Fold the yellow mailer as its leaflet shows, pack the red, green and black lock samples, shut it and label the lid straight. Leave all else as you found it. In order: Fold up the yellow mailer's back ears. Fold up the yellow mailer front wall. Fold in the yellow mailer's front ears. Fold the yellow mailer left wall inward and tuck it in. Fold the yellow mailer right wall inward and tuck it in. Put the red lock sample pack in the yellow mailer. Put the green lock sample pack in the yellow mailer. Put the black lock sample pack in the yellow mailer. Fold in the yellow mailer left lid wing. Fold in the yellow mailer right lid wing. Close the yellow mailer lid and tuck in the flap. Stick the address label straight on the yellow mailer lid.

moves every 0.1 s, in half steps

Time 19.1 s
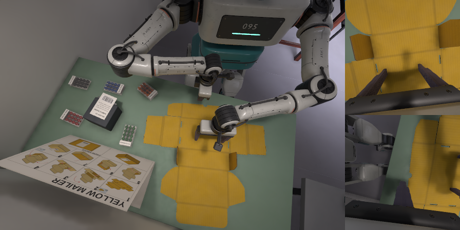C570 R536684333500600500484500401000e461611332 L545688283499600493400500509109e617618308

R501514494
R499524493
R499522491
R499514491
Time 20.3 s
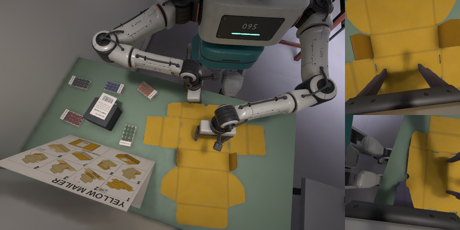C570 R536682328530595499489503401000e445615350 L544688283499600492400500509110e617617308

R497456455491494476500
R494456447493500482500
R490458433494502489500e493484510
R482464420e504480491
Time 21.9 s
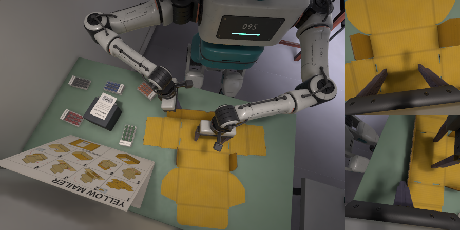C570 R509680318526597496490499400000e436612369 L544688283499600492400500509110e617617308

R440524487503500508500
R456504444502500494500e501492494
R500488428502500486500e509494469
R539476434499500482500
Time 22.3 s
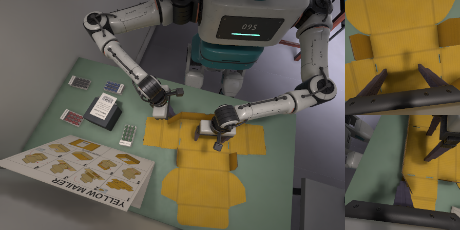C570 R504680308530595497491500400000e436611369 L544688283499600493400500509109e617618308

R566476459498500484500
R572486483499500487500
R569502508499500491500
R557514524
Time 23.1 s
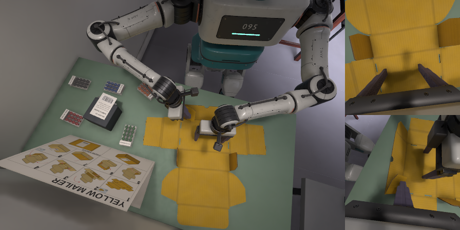C570 R519678307537593496491500400000e440613360 L544688283499600493400500509109e617618308

R418484447502500512540e501486498
R420498448503500523540e510482476
R434500435507500529540
R449496417511500531540
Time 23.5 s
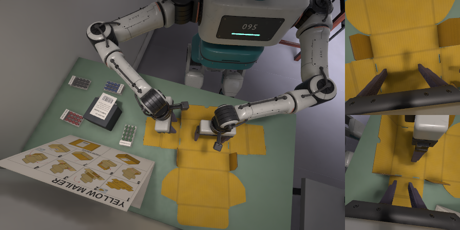C570 R503676294521598500491502400050e442610355 L544688283499600493400500509109e617618308

R469494406511498524540
R485496402511498520540
R499502406513500516540
R508506414513500510528e591492419
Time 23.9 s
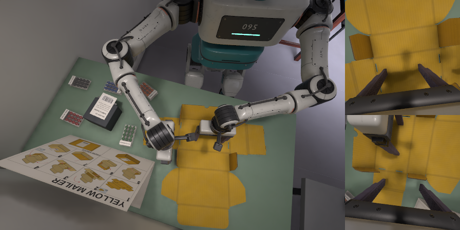C570 R501676273508599511491511401128e458609335 L544688283499600493400500509109e617618308

R509506447508500506500
R504504480
hold
hold
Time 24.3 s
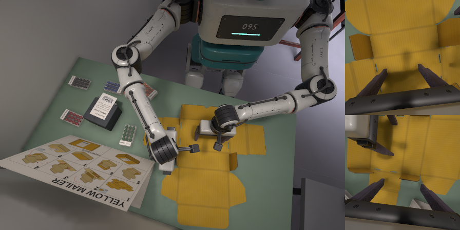C570 R501676269506599513491513401128e466608329 L544688283499600493400500509109e617617308

hold
hold
R500504496
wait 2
R499504497
hold
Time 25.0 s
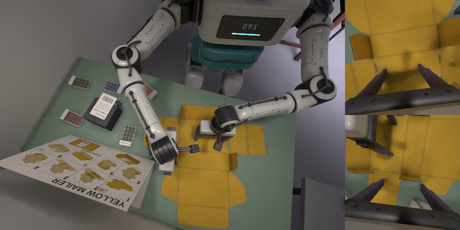C570 R501676269506599512491513401128e466608329 L544688283499600493400500509109e617617308

hold
R525506493503498499500
R547508492504496500500
R537506505
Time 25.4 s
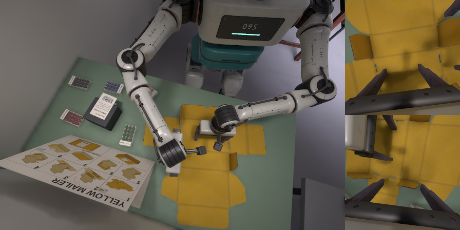C570 R508677268506599514492515401128e470608326 L544688283499600493400500509109e617617308

R513500521
R500478526512500498500
R502458531525498498500
R503458538525498498500
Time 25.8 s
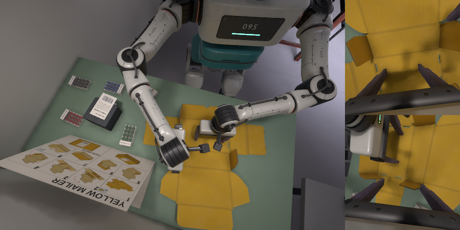C570 R509670274507597523493524403128e471607326 L544688283499600493400500509109e617617308

R503464545520498498500
R503478549509500499500e472488519
R503492554500500500500e454492530
R503502560e456500531
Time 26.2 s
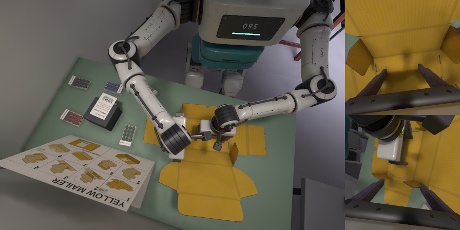C570 R509664284507597524493524403128e466604329 L544688283499600493400500510110e617617308

R503510560e464506528
R502516557513500499500e477510518
R501524553516500498500e487508510
R499534543504500502500e475508522
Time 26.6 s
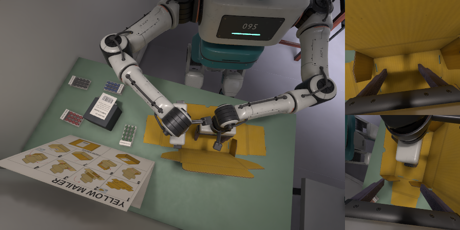C570 R510664294508597523493524403127e459603335 L544688283499600493400500510110e617618308

R499544532488500503497e463512534
R497548518481500503500e466516533
R495544502482500501494
R494532478487502501500
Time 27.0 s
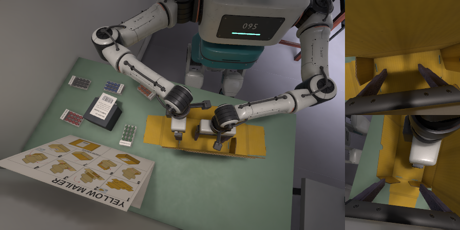C570 R510667296506600504493504400121e451604343 L544688283499600492400500510110e617618308

R494524458491502501481
R496530468495500502500
R498530490499500502485
R497534501
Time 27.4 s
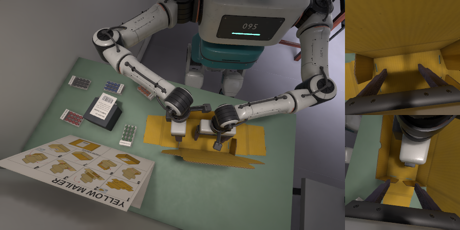C570 R510668291505600498492498400086e451605342 L544688283499600493400500510110e617618308

R497534501505500498487
R497536501507500499500
R497536501
hold
hold
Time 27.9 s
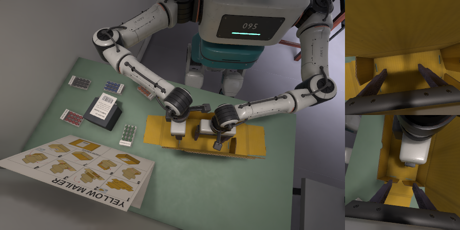C570 R510669291506600498492498400072e451605342 L544688283499600492400500510110e617618308

R497538501509502499487 L504510502502498501460
R497542503509506499500 L505482504503500499460
L511444515509500499460
L516414524513502499460e519458495
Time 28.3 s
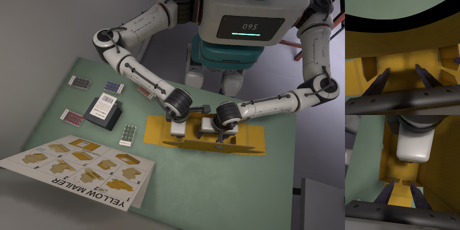C570 R510669291506600499490499400057e451606342 L545682285500600495400500510081e618615307

L533410536511502500460
L550418550504500500460
L582446563503500499460e589476497
L607478574503500499460e616486504
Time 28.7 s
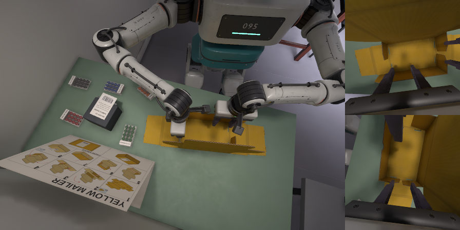C570 R510669291506600499490499400057e451605342 L557664297499600499401499510047e631607306

L619508577503500499460e623504513
Re505512493 L610530569503500497472e609522521
L569562543
L529586513
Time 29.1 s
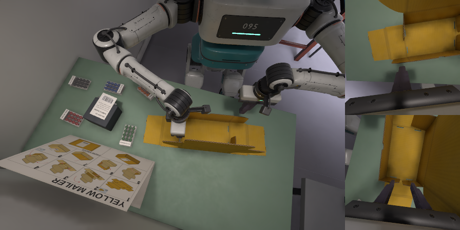C570 R510669291506600499490500400057e451606342 L579670311499600499401499510000e654611310

L516576478
L512550451
L499524436500500500500
L482508431
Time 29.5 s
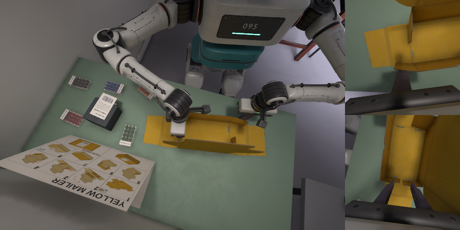C570 R510670291506600499490500401057e451606342 L581681303500600500401500510000e656617311

L454504441
L435504455
L431504479
L437506499e441496490
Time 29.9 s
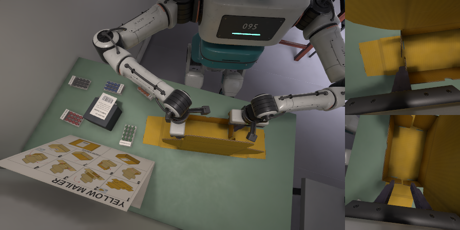C570 R510670291506600499489500401057e451606342 L570681294500600501401500511000e643617308

L444506513e455496494
L457504525
L468506534
L483506530
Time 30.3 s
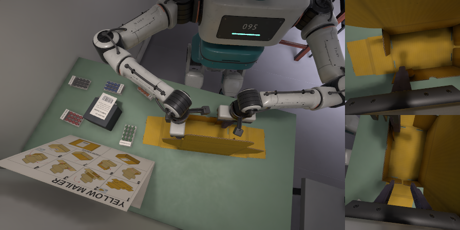C570 R510670291506600499490500401058e451606342 L560681299500600499401500510000e635616307

L515504491
L548502455
L584502447500502500500
L602502459500504500500
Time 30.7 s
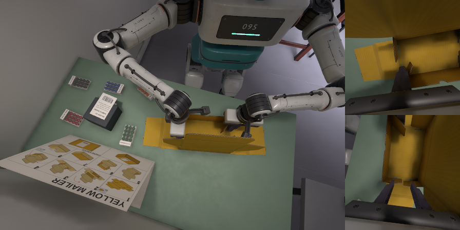C570 R510670291506600500490500401057e451606342 L570681293500600500401500511000e644617308

L606504467501504498500e595492523
L605510469501504498500
L607512470501506498500
L608512472
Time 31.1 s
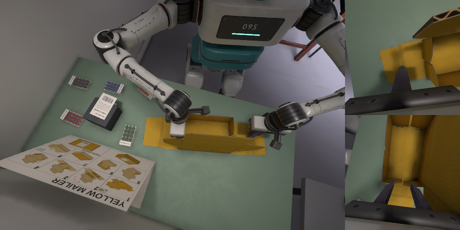C570 R510670291506600500490500401057e451606342 L594682286500600500401500515000e664616314

L606512471500504500500
L597512472500504500500
L560508482501502498500
L518504493
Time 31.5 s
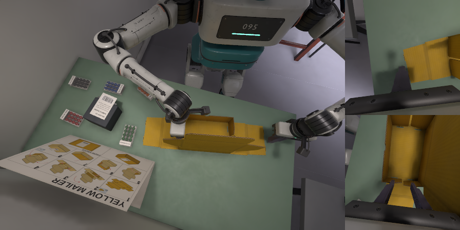C570 R510670291506600500490500401057e451606342 L614684282499600500402499517000e677617322

hold
hold
hold
hold
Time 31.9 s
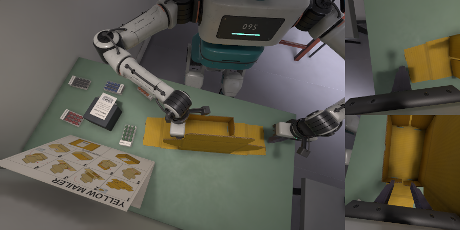C570 R510670291506600500490500401057e451606342 L614684282500600500402500517000e677617322

L495504496
L496504494
hold
hold
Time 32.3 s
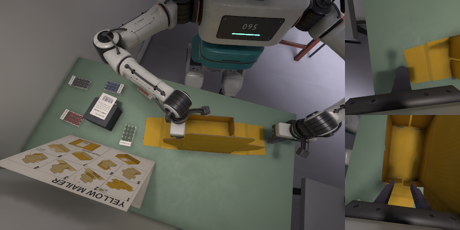C570 R510670291506600500490500401057e451606342 L613685281500600500402500517000e676617322

R499502497500500500500
hold
hold
hold
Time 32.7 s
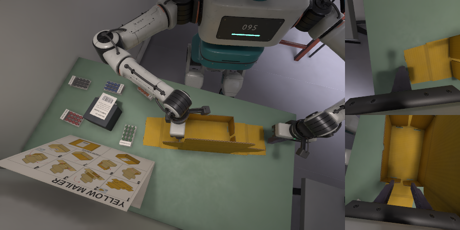C570 R510670290506600499490499401059e451606342 L613685281500600500402500517000e676617322

R500500500500500500500
hold
hold
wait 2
R500500500500500500500
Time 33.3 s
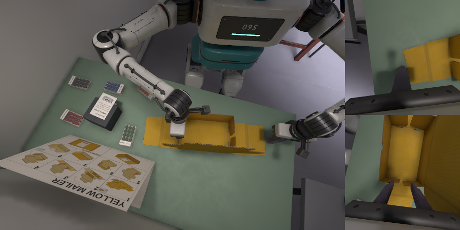C570 R510669290506600498490499401059e451606342 L613685281500600500402500517000e676617322

hold
hold
hold
R498520504502498501513 L498514504500498500500
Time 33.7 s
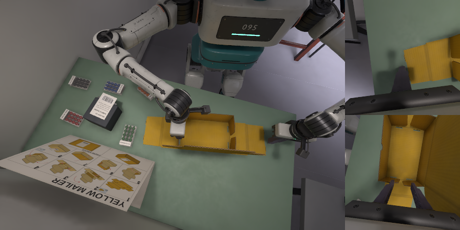C570 R510669290506600498490499401059e451606342 L613685281500600500402500517000e676617322

R497536507504496502500 L495524507500496500500
R495538507 L494522504
R495538507 L493516501
L487508499
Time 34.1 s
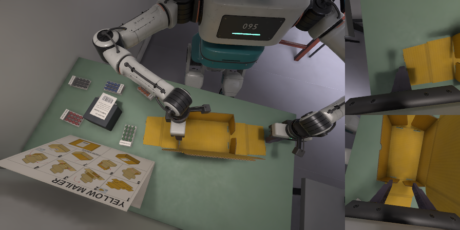C570 R510669290506600497491498400070e451606343 L612689282500600500401500516000e676619322

L481502498500500500500
L484498497488500502500
L486490496477500503500
R497544507506498501500 L486482498472498505500
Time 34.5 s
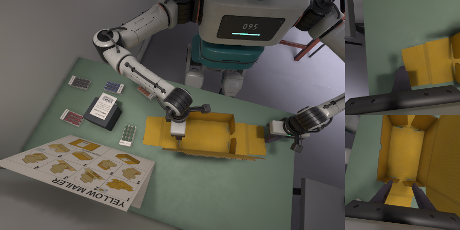C570 R510669290506600497491498400070e451606343 L611688282501600491401502515000e677619323

L481474498472498505500
L474468500480494507500
L470462500490492509500
L462460501499496506500
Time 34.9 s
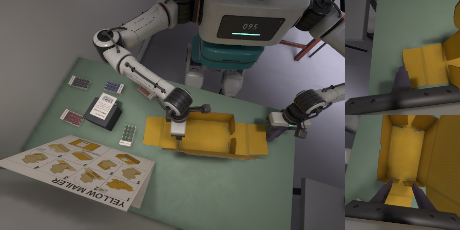C570 R510669290506600497491498400070e451606343 L609681282500597475400502508000e680617324

L456464501507500505500
L445478501
L436488501503500503540e454488470
L427476503501502503540
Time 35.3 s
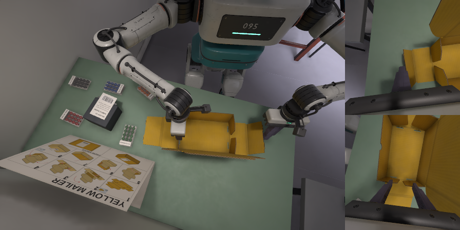C570 R510669290506600498491498400070e451605343 L600674283499597478400500508000e672614319

L434452502500500500540
L443446502499500502540
L448456499501500503540
L450470500501500507540
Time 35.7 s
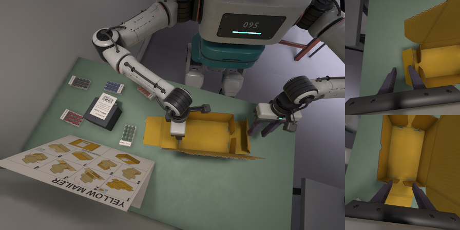C570 R510669290506600498491498400070e451605343 L587663284498597478400500508050e661609312

L445486501501502513532
L443508502504504532500
L441528501505506550479
L438536502504506556500e562562533
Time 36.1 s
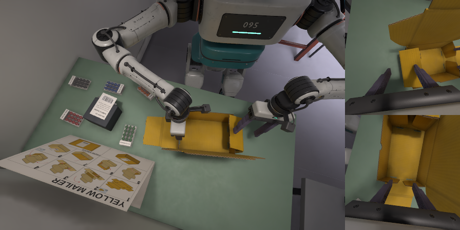C570 R510669290506600498491498400070e451605343 L575664285475595480403476511082e664615314

L435536500503506549500
L443530486498502525500
L456524470493498497496
L473526462486494466500
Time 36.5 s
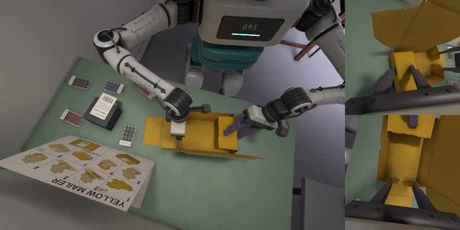C570 R510669290506600498491498400070e451606343 L563670283456587479410458513057e664623315

L488528456477488447496
L495530456469486452500
L498530458465490465500
L503536462464492478497
